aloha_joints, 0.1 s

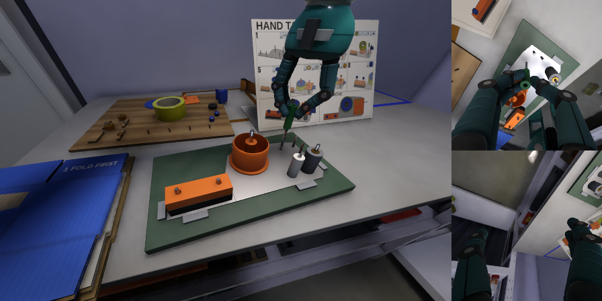R joints 96 86 -66 141 93 -91 8, 344 -250 275, 32 -12 -94, 35 94 0, 126, tips 0 -75 146, 12 74 147, -12 74 147. L joints 84 33 -67 79 -96 93 -42, 494 53 127, -3 1 -100, -26 -97 -1, 5, tips 0 13 146, 12 -10 147, -12 -10 147. Torso joints 487. Base. Head 28 40. Camera 183 40 254, 68 36 -64, 47 -88 0
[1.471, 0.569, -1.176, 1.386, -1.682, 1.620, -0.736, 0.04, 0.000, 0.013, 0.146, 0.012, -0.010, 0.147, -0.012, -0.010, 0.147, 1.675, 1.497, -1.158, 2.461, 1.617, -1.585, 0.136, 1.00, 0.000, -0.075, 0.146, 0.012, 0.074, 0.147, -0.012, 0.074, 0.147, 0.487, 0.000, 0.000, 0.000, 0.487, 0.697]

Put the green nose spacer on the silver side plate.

[1.450, 0.561, -1.190, 1.378, -1.701, 1.595, -0.741, 0.00, 0.000, 0.008, 0.144, 0.012, -0.008, 0.146, -0.012, -0.006, 0.146, 1.675, 1.497, -1.158, 2.461, 1.617, -1.585, 0.136, 1.00, 0.000, -0.075, 0.146, 0.012, 0.074, 0.147, -0.012, 0.074, 0.147, 0.487, 0.000, 0.000, 0.000, 0.487, 0.696]
